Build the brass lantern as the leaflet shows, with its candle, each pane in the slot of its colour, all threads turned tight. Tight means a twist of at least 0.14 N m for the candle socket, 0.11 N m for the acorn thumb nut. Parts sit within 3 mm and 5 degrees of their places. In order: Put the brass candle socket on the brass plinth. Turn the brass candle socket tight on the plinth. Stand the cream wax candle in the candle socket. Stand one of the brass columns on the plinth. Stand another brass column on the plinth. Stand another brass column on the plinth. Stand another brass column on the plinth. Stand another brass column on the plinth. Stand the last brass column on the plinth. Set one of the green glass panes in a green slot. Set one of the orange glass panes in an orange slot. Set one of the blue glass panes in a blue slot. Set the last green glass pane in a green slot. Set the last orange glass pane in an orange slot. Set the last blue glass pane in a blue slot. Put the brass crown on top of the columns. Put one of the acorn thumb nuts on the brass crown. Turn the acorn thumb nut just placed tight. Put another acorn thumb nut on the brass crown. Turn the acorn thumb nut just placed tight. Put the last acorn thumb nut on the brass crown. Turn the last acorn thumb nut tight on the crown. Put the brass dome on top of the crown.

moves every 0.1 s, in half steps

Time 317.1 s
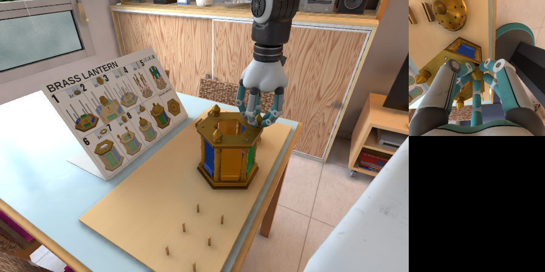C535 R533574375500600500508500400023t500481647i520493646m512516646r488516647l481494647e563435315

R503500499502446501500t500505500i496501500m497496500r504496500l505502500
R503500499502482501500t500501500i496502500m497496500r501499500l505502500
Rt500499500i496502500m501500500l501500500
Rt500502499i499501499m499498499r503497498l503501498
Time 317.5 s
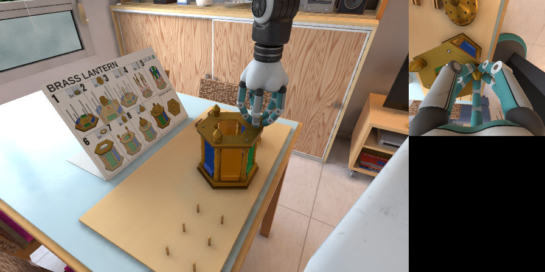C535 R533574375500600500524500403021t500482647i517494647m511516647r488515648l483494648e563435315

R503500499500514500500t500507497i494502496m495493496r507492495l509503495
R501500498500554500500t500511495i488504493m491488493r510487492l515505492
R503498499500590500500t500512494i485505491m490486491r511485490l517505490
R503498499500604500500l516505491
